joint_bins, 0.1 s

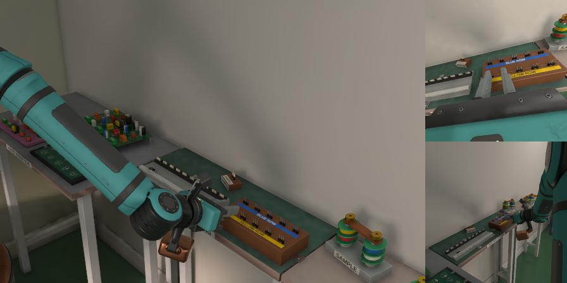R joints 14 24 105 89 56 56, 919 -28 78, 62 70 -36, 75 -67 0, 22. Base. Camera 959 -1019 764, -7 88 -46, 100 8 1

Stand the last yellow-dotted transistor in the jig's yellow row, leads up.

123 123 130 111 120 144 50 128 128 128
